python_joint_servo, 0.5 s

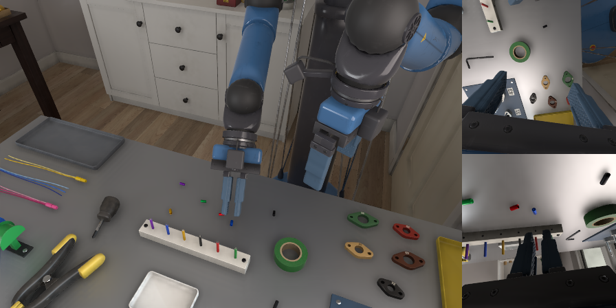R joints -1 -19 98 2 -34 -2, 462 -203 53, 71 3 -71, -5 100 0, 14. L joints -34 18 97 2 -113 94, 458 -43 207, 1 -4 -100, -86 51 -3, 94. Torso joints 800. Camera 854 -123 557, -73 -15 -67, -21 98 0
right.servo_j([-0.024, -0.324, 1.702, 0.031, -0.593, -0.042])
right.gripper.move(0.014)
left.servo_j([-0.587, 0.315, 1.688, 0.027, -1.975, 1.632])
left.gripper.move(0.094)
torso.move(0.800)

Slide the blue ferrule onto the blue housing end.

right.servo_j([-0.009, -0.293, 1.571, 0.094, -0.494, -0.126])
